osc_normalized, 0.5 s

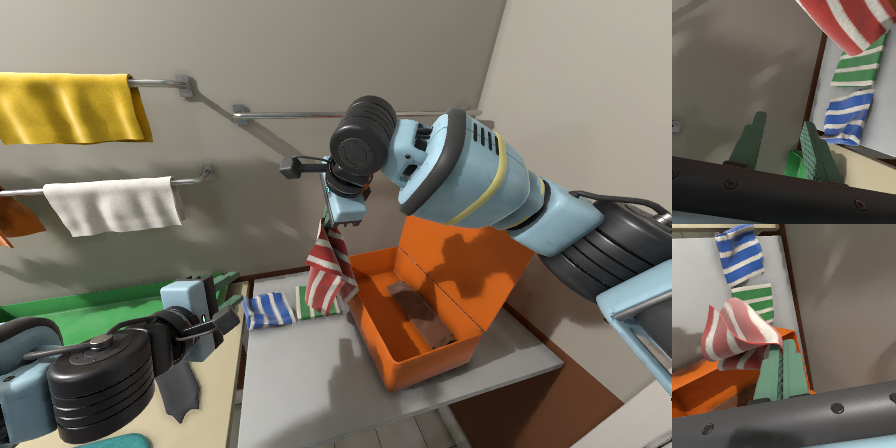R 598 -24 1140, 54 19 -82, 81 15 57, 2. L 529 163 1037, 92 -23 -33, -35 -6 -93, 37. Base. Head -4 29. Camera 200 -7 1349, 87 -7 -48, -8 -100 0

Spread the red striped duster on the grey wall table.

[0.000, 0.000, 0.000, 0.000, 0.000, 0.000, 1.00, 0.000, 0.000, 0.000, 0.000, 0.000, 0.000, 0.33, 0.000, 0.000, 0.000, 0.000, 0.000]
